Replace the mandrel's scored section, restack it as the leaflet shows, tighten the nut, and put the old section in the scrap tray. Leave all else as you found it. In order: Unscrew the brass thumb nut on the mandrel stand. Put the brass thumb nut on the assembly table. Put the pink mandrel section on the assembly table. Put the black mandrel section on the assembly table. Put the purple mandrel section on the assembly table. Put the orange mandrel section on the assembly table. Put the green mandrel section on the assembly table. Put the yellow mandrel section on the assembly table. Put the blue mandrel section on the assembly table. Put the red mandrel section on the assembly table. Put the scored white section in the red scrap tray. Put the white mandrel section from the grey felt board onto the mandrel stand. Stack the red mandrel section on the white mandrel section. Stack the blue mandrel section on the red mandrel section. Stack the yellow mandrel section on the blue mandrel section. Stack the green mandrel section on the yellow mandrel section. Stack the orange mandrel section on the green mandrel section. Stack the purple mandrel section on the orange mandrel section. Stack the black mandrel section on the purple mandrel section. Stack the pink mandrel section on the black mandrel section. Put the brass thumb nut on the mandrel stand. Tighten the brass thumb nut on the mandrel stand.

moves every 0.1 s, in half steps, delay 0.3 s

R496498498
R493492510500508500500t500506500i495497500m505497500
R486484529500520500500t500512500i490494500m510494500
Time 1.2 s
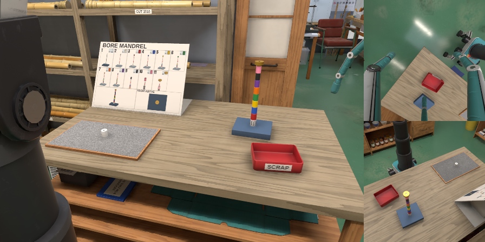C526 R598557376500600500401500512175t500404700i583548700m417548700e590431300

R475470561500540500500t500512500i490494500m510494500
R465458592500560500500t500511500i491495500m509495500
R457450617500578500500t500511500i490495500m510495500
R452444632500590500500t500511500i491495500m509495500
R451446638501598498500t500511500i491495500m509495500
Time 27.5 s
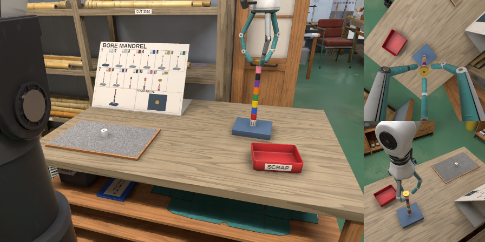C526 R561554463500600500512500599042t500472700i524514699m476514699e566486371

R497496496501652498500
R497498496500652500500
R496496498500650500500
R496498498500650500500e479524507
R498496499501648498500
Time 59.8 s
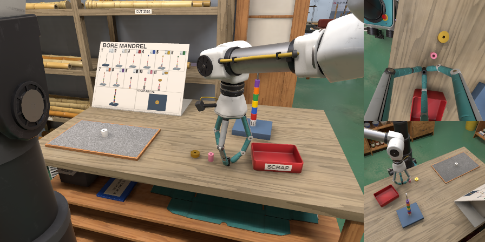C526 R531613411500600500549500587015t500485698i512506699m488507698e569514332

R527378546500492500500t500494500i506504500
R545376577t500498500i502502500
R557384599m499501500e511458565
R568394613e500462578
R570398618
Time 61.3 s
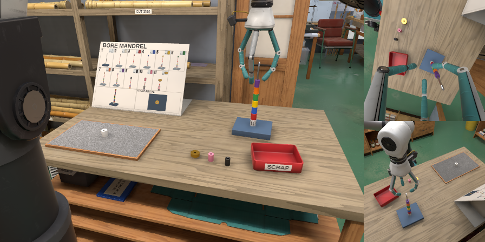C526 R555565452499600500545501589050t500469699i527515699m473516699e568496361

R527512551t500508500i493496500m507496500
R533520565t500511500i490494500m510494500
R527526555t500511500i490494500m510494500
R515526534t500511500i490494500m510494500
R506522514t500502499i497498499m503498499
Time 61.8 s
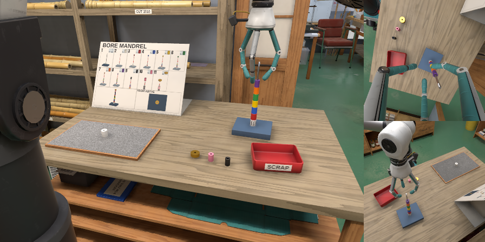C526 R557565455500600500545500589043t500472699i524514699m476514699e566496364

R501514503t500507498i490495497m509495497
Rt500513496i484491494m516491494
Rt500516495i481489492m519489492
hold
hold
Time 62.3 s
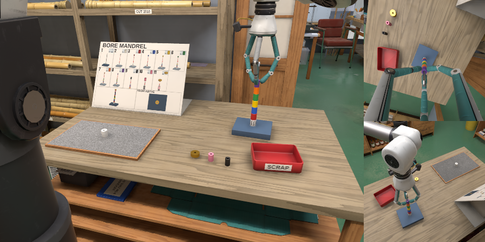C526 R561571463500600500545500589015t500485698i511506698m488507698e561496371

hold
Ri482489492m518491493
hold
R496494498
R496486498
R496464498
R496438498m519492493
R497414496e515468505
R497400496e517460506
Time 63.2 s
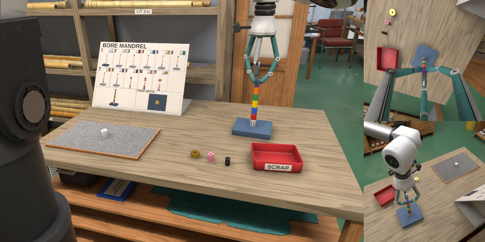C526 R561571463500600500545500589011t500488698i510506698m490505698e561496370

R497394496
R493396497
R473410487
R450432474
R420468459
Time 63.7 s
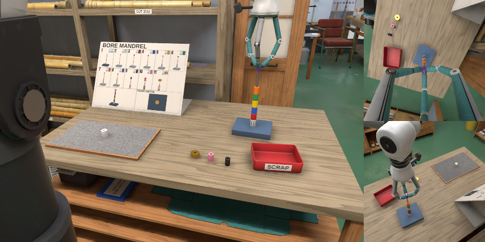C526 R561555463500600500545500589011t500488698i510506698m490506698e564490370

R400506449
R393554446
R395588447
R400614449e489558468
R405624449
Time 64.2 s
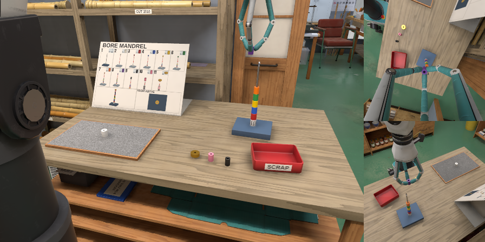C526 R551543458500600501545499589011t500488698i511506698m490506698e566490368

R405628452
R405630452
R405630452
R407630453
R414630454
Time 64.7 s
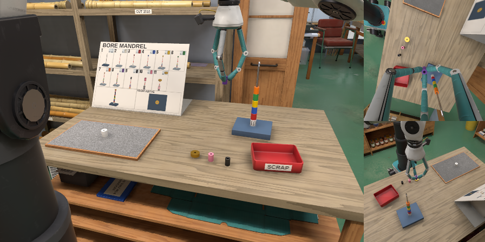C526 R530566448500600500545500589011t500488698i511506698m490506698e563502362

R422628460
R441624469e462548486
R461614479e467538491
R481592489
R492564494
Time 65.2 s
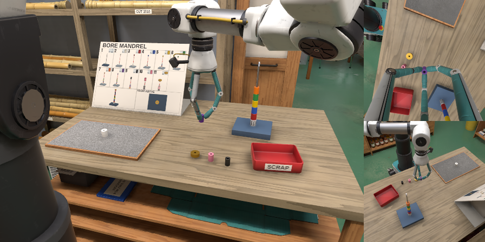C526 R512593438500600500545500589011t500488698i511506698m490506698e555515357

R495536496
Rt500513496i480490492
hold
R498498499
hold
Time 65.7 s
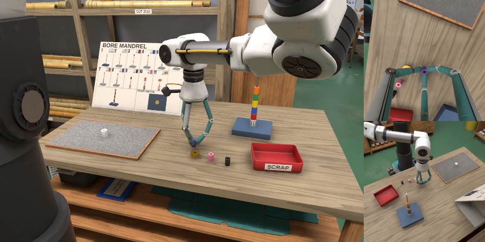C526 R507612436500600500545500589011t500488698i511506698m490506698e549522356

hold
R498500499500506500500t500506498i490494496m510496496
R498502499500510500500t500499500i500500501m500500501
Ri501501500m499500500
Rt500499500i501501500m499501500
Rt500498500i501501500m498501500
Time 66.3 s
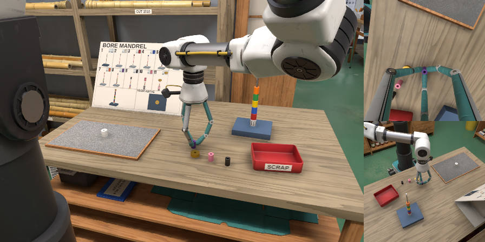C526 R507612436500600500546500589011t500488698i511507698m490506698e549522356

R498492499t500498500i502501500m498501500
R499466497501498498500t500491500i508504500m492505500
R503434499501496498500t500485501i513507500m487507500
R523402507500494500500t500487501i512507501m487507501
R552384516500492500500t500493501
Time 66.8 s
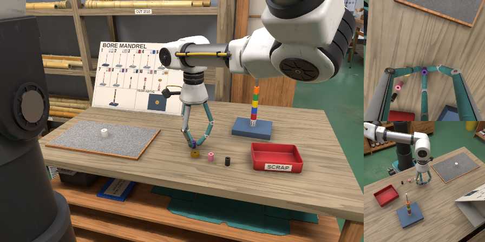C526 R507613436500600500549500587017t500485698i513508699m488508699e549522356

R590386530
R618400537t500499500e557434510
R634412545
R640416546
R638416545
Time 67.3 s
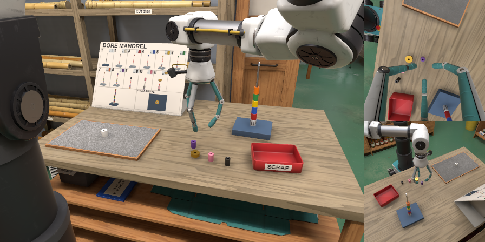C526 R512597438500600501546499589050t500469700i527516700m473516700e556516356

R635418543
R615428538
R592442531
R554464517
R525480508
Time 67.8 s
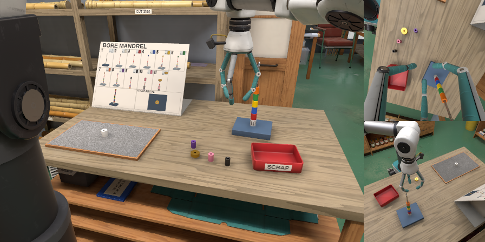C526 R543578448500600500545500589050t500468699i527516700m473516700e565503358

hold
hold
hold
hold
hold
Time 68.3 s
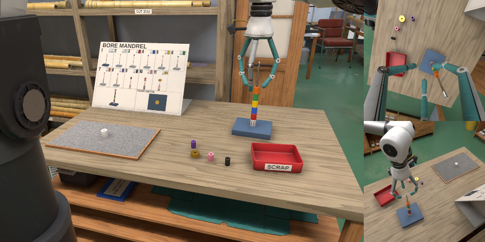C526 R556570452500600500545500589050t500468699i527516700m473516700e567498360

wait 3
R510504525t500505500i495497500m505497500
R525510550t500511500i490494500m510494500
R531520564t500512500i489493500m511494500
R527526555t500512500i489493500m511494500
R516526532t500502500i497498499m503498499
R507522512t500507498i490494497m510494497
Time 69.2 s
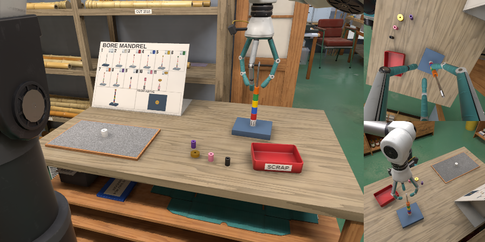C526 R557571455500600500545500589039t500474699i522513700m478513700e565498363

R501514503t500508497i490495496m511494496
Rt500508498i489495497m511494497
Rt500507498i489495496m511495496
Rt500508498i488494496m512495496
Rt500509497i486493495m514494495
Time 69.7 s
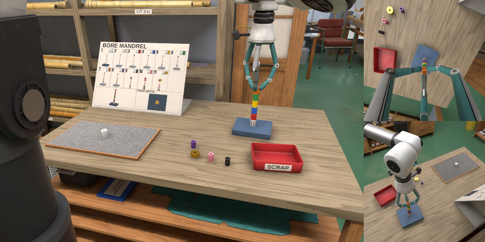C526 R561576463500600500545500589014t500486698i512505698m488506698e559498370

Rt500510497i485493495m515494495
R497498496t500511496i484492494m516493494
R497488496t500512496i482491493m518492493
R497460496t500513495i481490492m519491492
R496426498e519470502
R496394498
R496376498
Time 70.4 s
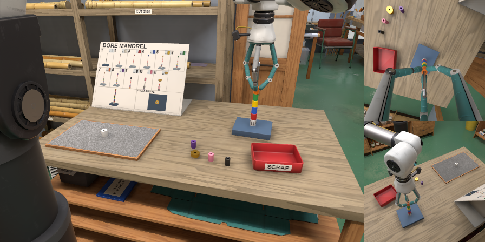C526 R561576463500600500545500589012t500487698i511505698m489505698e560498370

R496370498
R494372495
R477394482t500512496m520492492
R457422466
R432466447
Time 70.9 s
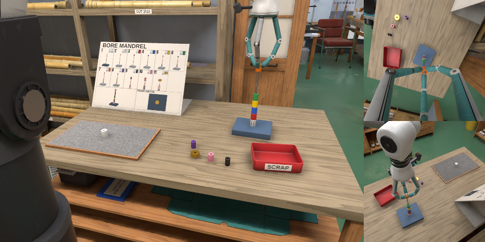C526 R561557463500600501545499589012t500488698i511506698m489505698e564491370

R417504433t500509497i483491493m517493494
R412552429t500506498i486493494m514495495
R413588431e508546455
R420614439
R424626441t500507498
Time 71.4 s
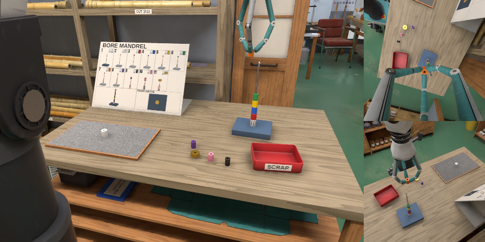C526 R550544455501600501545499589012t500488698i511506698m489506698e568489367

R427632445
R426634442
R428632443
R428632443
R434630448
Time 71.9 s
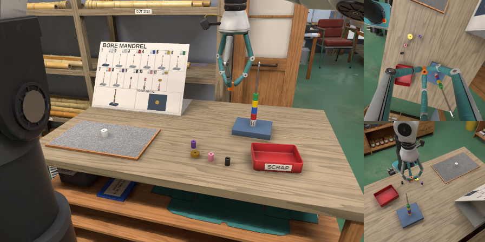C526 R535569442500600500545500589013t500488698i512506698m489506698e568500357

R442630454
R458622467500500500500
R471612477e470536488
R484588488e478524496
R492562494
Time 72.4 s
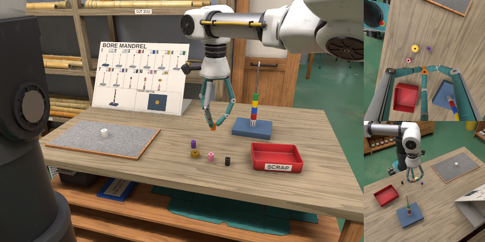C526 R521596432500600500545500589013t500488698i512506698m489506698e562513350

R496534498
hold
hold
Rt500509498i483493494m515494495
Rt500510497i481492493m518493494
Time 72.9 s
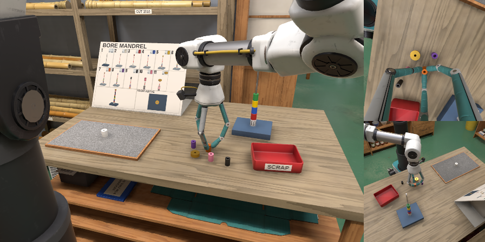C526 R519612430500600500545500589013t500487698i512506698m489506698e557519349

Rt500512496i479491492m520492492
R499502497500502500500t500506498i489495496m510496496
R499504497500508500500t500499500i500499500m499500500
R499504497500510500500i501500500
Rt500498500i501501500m499501500
Rt500498500i501501500m499501500
R499496497t500497500i502501500m498502500
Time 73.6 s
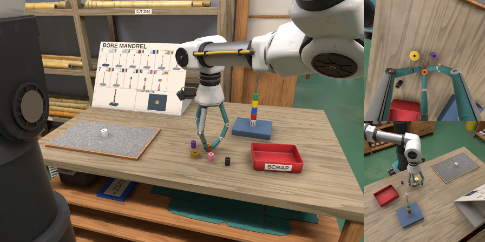C526 R519612430500600500547500588015t500486698i513506698m488506698e557519349

R499478497t500491501i508505501m492505501
R498446499501496498500t500485501i513508501m487508501
R514412509500494500500t500487501i511507501m488507501
R539388525500492500500i506505500
R576384546
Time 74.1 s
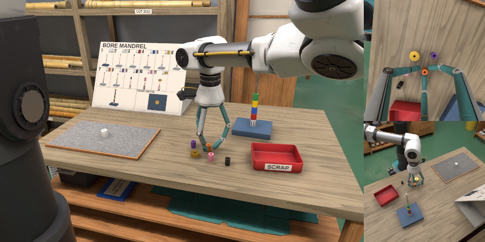C526 R519611430500600500549500587030t500478699i519510699m482510699e557519349

R606392565500496500500t500499500i501501500
R626406574
R633414580
R624422574
R603434563
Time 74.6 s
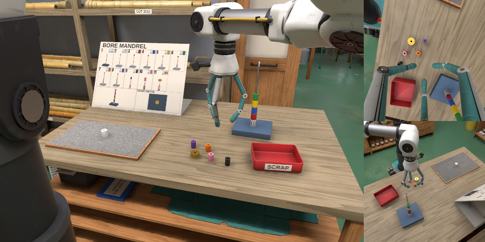C526 R532591438500600501546500589051t500468699i528516699m473516699e564511351

R572452544
R538472523
hold
hold
hold
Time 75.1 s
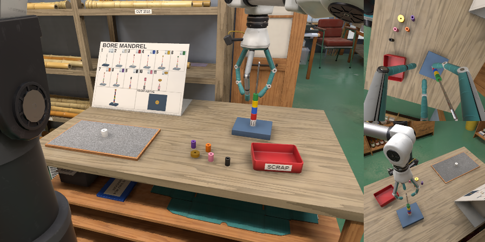C526 R554577452499600500545500589051t500468699i528516700m473516699e566501359

R498496499
R501498503t500503500i498499500m502499500
R514502527t500508500i493496500m507496500e486490529
R527510551t500512500i490494500m510494500
R530520561t500512500i490494500m510494500
R525526554t500512500i490494500m510494500
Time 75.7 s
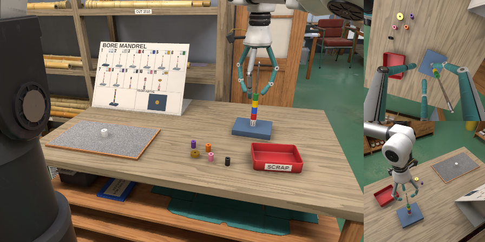C526 R555577452500600500545500589050t500468699i527516699m473516699e566500360

R516526532t500503499i496497499m504498499
R507522512t500508497i489493496m511494496
R502516501t500506498i491496497m510496497
Rt500506499i490496497m510496497
Rt500507498i488496497m511497497
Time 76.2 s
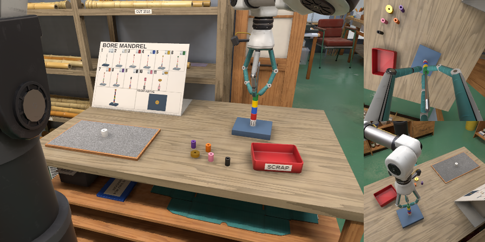C526 R561581462500600500545500589017t500486699i514507699m486506699e559499370

Rt500508497i487495496m512496496
Rt500509497i486494495m514495496
Rt500510497i485493495m515495495
Rt500511497i483493494m516494495
R498504499t500512496i482492493m518494494
R498500499t500513496i481491493m519493494
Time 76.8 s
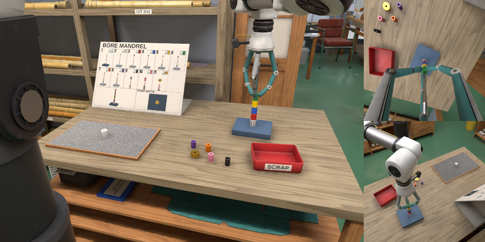C526 R561582463500600500545500589013t500488698i513505698m488504698e558499371

R498492499t500514495i480490492m520493493
R496468498
R496438498
R496406498
R496388498
R496380498
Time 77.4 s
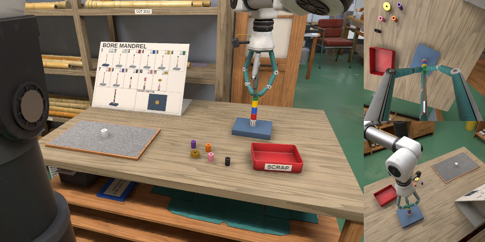C526 R561582463500600500545500589013t500488698i513505698m488504698e558499371

R498378499e521454508
R496378498e519452511
R494382495
R478400476
R461426452
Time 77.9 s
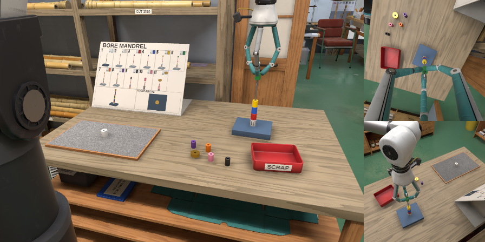C526 R561561463500600500545499589013t500488698i513505698m488505698e563493370

R439472424
R429520408t500512496i479491492m518490493
R427574407
R430612415
R437638423i478490491m519490492
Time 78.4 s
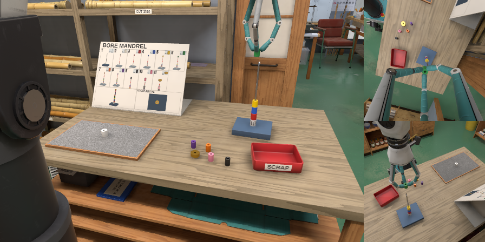C526 R556543457500600501545499589013t500489698i513506699m489506698e569488367

R438648426e502552441
R443652426
R442650427
R445652431
R448648437
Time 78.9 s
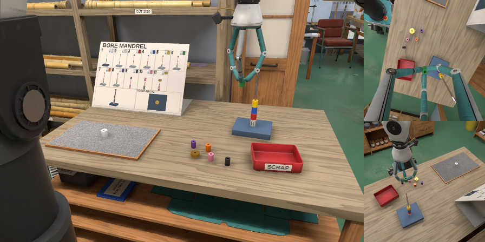C526 R544562441500600501545499589013t500489698i513506699m488506698e572499353

R460642450
R471630464
R483602481
R492574489
R495540496
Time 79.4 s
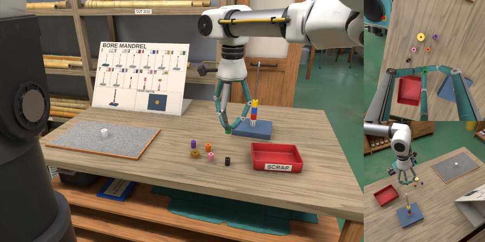C526 R532597426500600500545500589013t500489698i513506699m488506698e568510343

hold
R498504499500500500500
Ri479491492m520492493
hold
hold
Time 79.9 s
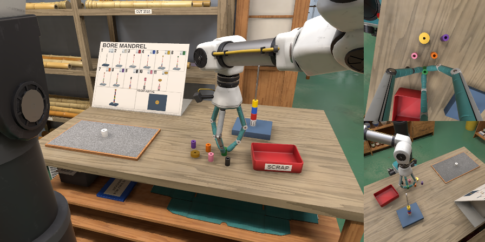C526 R530611424500600500545500589013t500489698i513506698m488505698e564516342

R499506497500504500500t500506498i489495497m510496497
R499506497500508500500t500499500i499500500m500499500
R497506496500508500500i501501500m499500500
R497506496t500499500i501501500m499501500
Rt500498500i501501500m498502500
R498490499t500497500i502501500m498502500
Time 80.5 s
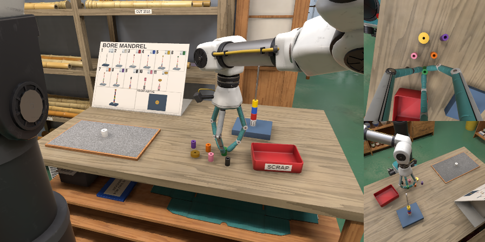C526 R530612424500600500546500589013t500488698i513506698m488505698e564516342

R498466499t500491500i507505500m493505500e514484502
R501438503500496500500t500485501i512508500m488508500e524472505
R514408518500494500500t500486502i511507501m488508501
R534392539500492500500t500491501
R561396567
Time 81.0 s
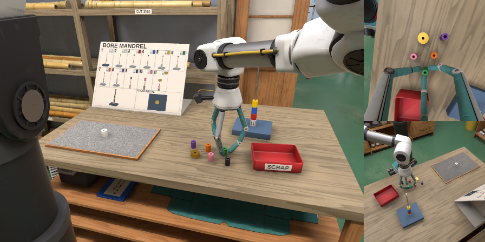C526 R530612424500600500549500587025t500482698i518509699m483508698e564516341

R581410590
R591426602
R591432606
R579442589
R561452572
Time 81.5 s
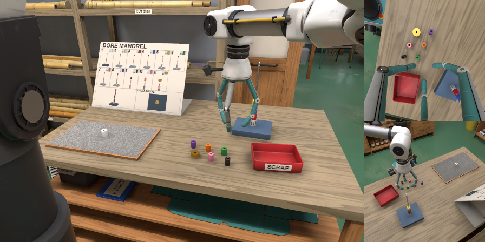C526 R539593433500600500545500589052t500467699i528516700m472516699e568508347

R538470541
R517484519
hold
R498496499501500498500
hold
